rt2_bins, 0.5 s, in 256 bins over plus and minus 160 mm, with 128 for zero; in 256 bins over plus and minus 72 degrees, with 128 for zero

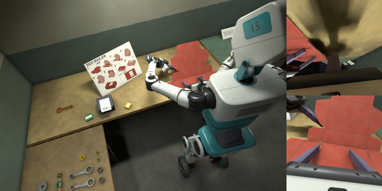R 475 47 819, 86 7 -50, 8 -100 0, 127. L 609 144 858, 13 -78 -61, 99 17 1, 0. Base. Camera -380 553 1895, 60 -6 -80, -20 -98 -7

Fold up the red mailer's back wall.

0 141 142 128 128 128 132 0 137 147 128 128 129 133 255 128 128 128
